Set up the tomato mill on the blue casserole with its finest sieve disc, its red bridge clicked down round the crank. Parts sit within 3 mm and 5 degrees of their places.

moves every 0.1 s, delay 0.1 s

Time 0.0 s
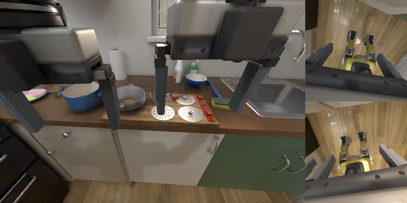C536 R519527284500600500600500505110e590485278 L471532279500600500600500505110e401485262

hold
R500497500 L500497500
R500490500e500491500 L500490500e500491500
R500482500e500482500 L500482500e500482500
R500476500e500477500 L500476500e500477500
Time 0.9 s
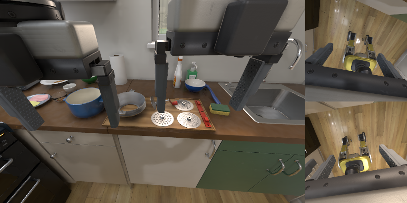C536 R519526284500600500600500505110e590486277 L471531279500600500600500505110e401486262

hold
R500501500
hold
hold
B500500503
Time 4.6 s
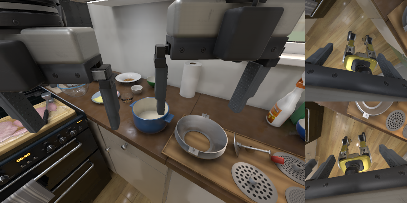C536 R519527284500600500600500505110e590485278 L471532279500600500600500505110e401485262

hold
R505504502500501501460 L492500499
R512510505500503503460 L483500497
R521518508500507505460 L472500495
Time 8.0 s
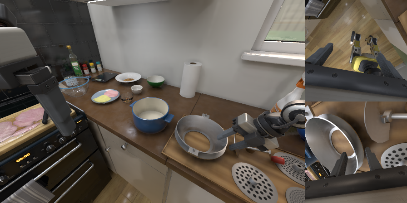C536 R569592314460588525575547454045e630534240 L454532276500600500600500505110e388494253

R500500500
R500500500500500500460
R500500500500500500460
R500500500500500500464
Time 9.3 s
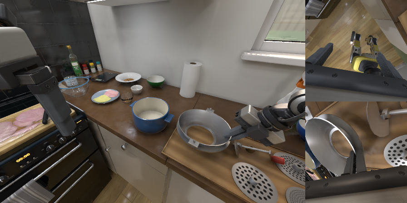C536 R569582314465589529569546444004e630533240 L454532276500600500600500505110e388494253

R474467509501518501500e494483526
R468472511501518502500e491478533
R464478512501519502500e485473540
R462483513501519501500
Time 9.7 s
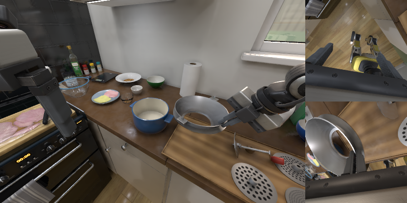C536 R559568318474589538552546428004e628526251 L454532276500600500600500505110e388494253

R460486513501518501500
R459489512501518502500
R460492512501519501500
R460493513501519501500e456474540
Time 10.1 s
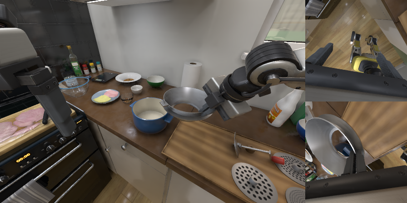C536 R542562323486589543529546416004e616514271 L454532276500600500600500505110e388494253

R459494513501519501500e452476536
R459495512501519501500e450481532
R459496511502518501500e448485528
R459497512502518501500e446488523
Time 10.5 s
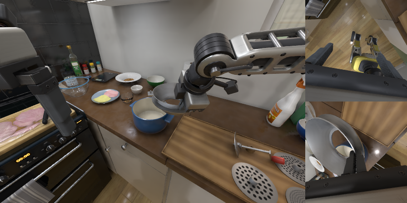C536 R525560329499589545504545411004e595504287 L454532276500600500600500505110e388494253

R459497512502518500500
R460498511501518500500
R460498511501518500500
R460500511502518500500
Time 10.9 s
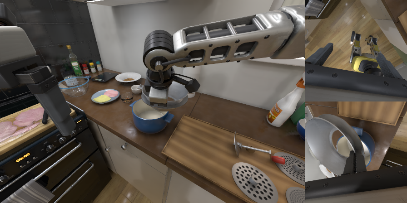C536 R507559334511589544479546413004e571500296 L454532276500600500600500505110e388494253

R462502511502518500500
R466505510502516500500
R475507507502511500500
R484509504501506500500
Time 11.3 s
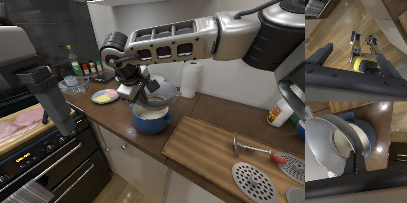C536 R491560338523589540457546422004e548503299 L454532276500600500600500505110e388494253

R493505502
hold
R501499501502500499500
hold
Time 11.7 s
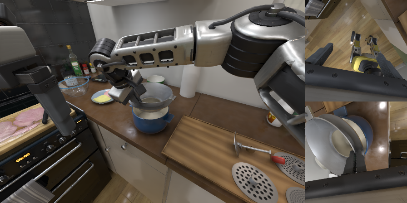C536 R487563339525589538453546425004e542505299 L454532276500600500600500505110e388494253

R500499500
hold
R500504500502500499500
R499511500503500499500
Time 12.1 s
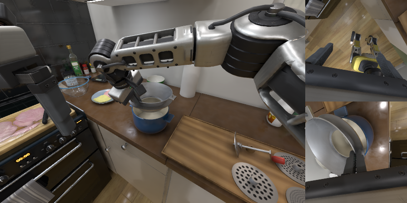C536 R487563339525589539453547425004e542505299 L454532276500600500600500505110e388494253

R499518500503500499500
R500521500
R500523500
R500522500
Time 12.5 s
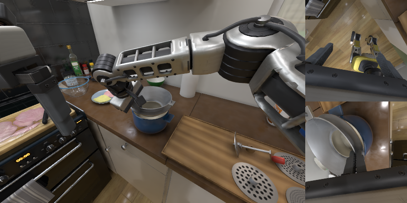C536 R487571340526587541453548426004e541508300 L454532276500600500600500505110e388494253

R500517500
R500511500
hold
hold
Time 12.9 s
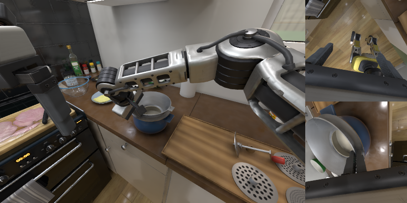C536 R487578340526587541453549426004e541512301 L454532276500600500600500505110e388494253

hold
R500501500500500500532
hold
R500501500
hold
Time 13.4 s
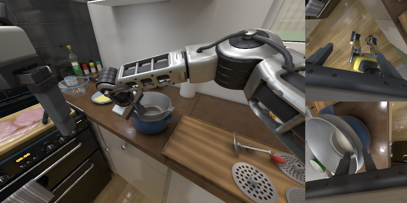C536 R487578340525588541453548426036e541512301 L454532276500600500600500505110e388494253

hold
hold
R499493498
R498486496
R496477493
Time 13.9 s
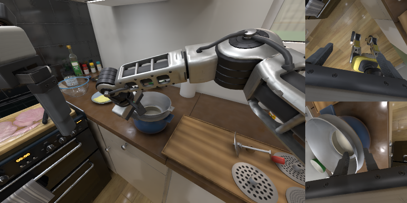C536 R486577339526587541453549426036e541512301 L454532276500600500600500505110e388494253

R495472492
R495474492
R496482494
R498491498
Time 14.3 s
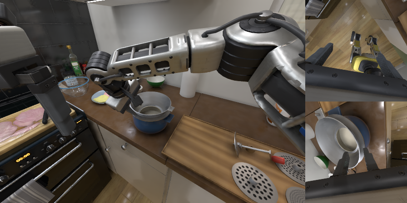C536 R485567336525587542453549426036e540506299 L454532276500600500600500505110e388494253

R500497500
hold
R500500500
B500500499
B500500489
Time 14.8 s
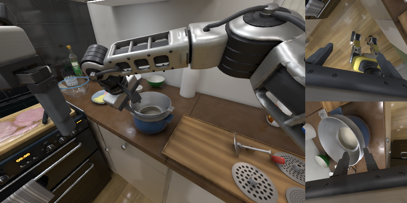C536 R484565336525587541453549426036e540505298 L454532276500600500600500505110e388494253

B500500473
B500500462
R502500500 B500500464
R501500500 B500500478
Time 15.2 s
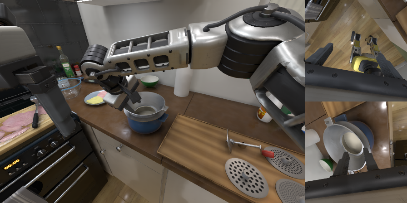C536 R484565336526587541453549426036e540505298 L454532276500600500600500505110e388494253

hold
R498500500
hold
hold
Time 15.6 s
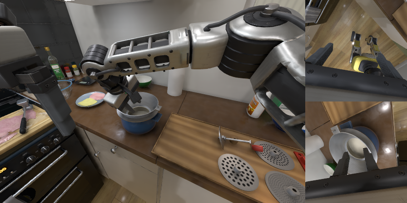C536 R484565336525587542453549426036e540505298 L454532276500600500600500505110e388494253

hold
R508501496
R517503492498500501500
R530505487497499502500
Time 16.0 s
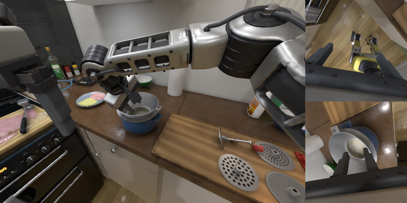C536 R485565335526587541453549426036e541505298 L454532276500600500600500505110e388494253

R540508482496499503500
R547509478495499503500
R549509477494499503500
R550509477494498503500
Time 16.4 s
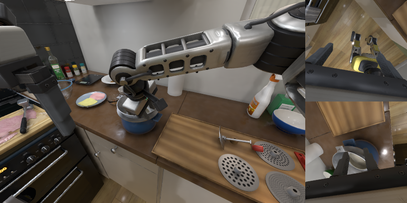C536 R501568328522590537452543423036e559504300 L454532276500600500600500505110e388494253

R551509476494498503500
R551510476494499503500
R551510476494499503500
R550510477493499503500e555509472
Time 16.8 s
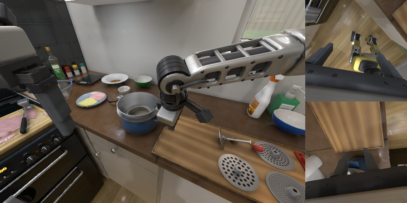C536 R522572318516594530452534419036e584506295 L454532276500600500600500505110e388494253

R550510477493499502500
R550510477494499502500
R551510477494498503500
R551510477494499503500
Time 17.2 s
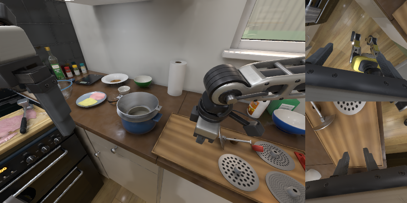C536 R544576308511597522453524415036e607512281 L454532276500600500600500505110e388494253

R551510476494499502500
R550510476494499502500
R550511477494499503500
R551512477494499502500
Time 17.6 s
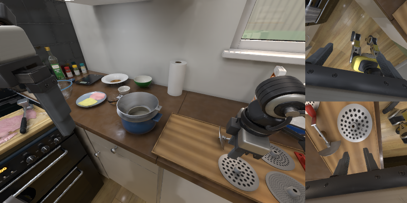C536 R565580298506599513454515412036e626524257 L454532276500600500600500505110e388494253

R551512477494499502500
R550512477494499502500
R550513477494499502500e496529446
R548514478496499502500
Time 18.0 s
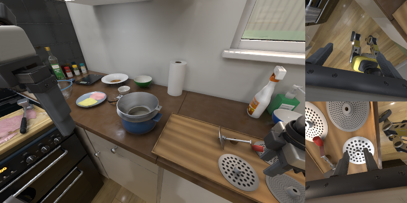C536 R587585288502600505455505411036e631537229 L454532276500600500600500505110e388494253

R543514481497499501500
R532513486
R520511492
R510507497
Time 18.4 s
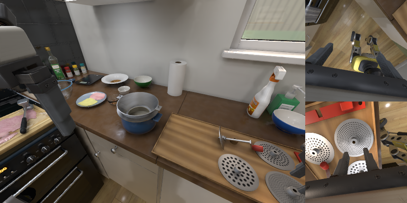C536 R604591280499600500456500410036e627546212 L454532276500600500600500505110e388494253

hold
hold
hold
hold
R500506500
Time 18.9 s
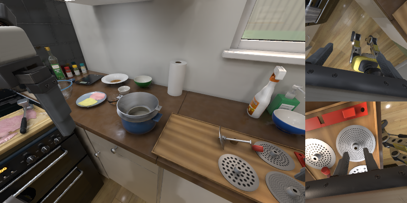C536 R607593279500600500456500410036e626546210 L454532276500600500600500505110e388494253

R500513501e500502499
R500519501e500501499
R500522501e500501499
R500519500
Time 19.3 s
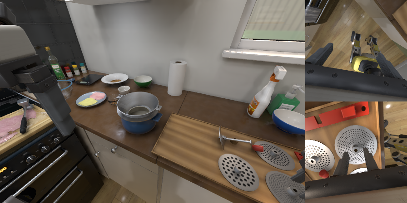C536 R607598279500600500456500410036e626546210 L454532276500600500600500505110e388494253

R500513500
hold
R500502500
hold
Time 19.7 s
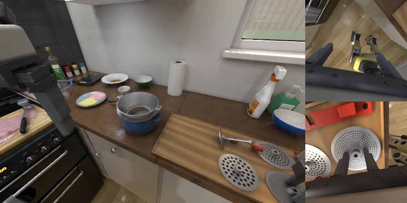C536 R607604279500600500456500410036e626546210 L454532276500600500600500505110e388494253

R500500500500499501464
hold
R500500500500500500500
hold
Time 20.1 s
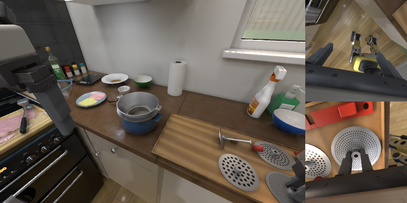C536 R607604279499600500457500410021e626546210 L454532276500600500600500505110e388494253

hold
hold
R500494500
R500487500
R500479500
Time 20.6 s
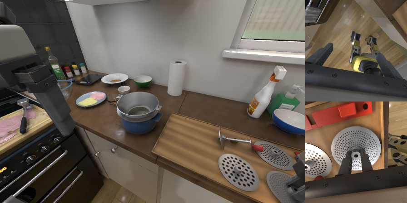C536 R607602279500600500457500410021e626546209 L454532276500600500600500505110e388494253

R500473500e500502500
R500476500e500503502
R500483500
R500491500
